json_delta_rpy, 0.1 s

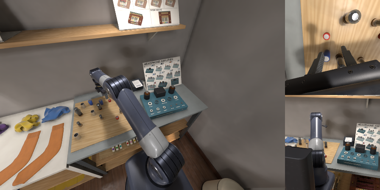R 670 206 962, -1 0 -100, -91 -42 1, 48. Base. Camera 17 124 1567, 65 -26 -72, -37 -93 0

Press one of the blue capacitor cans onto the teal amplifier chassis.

{"arm": {"position": {"x": 4.1, "y": 14.5, "z": -3.8}, "rotation": {"roll": -0.2, "pitch": -0.2, "yaw": 3.5}}}
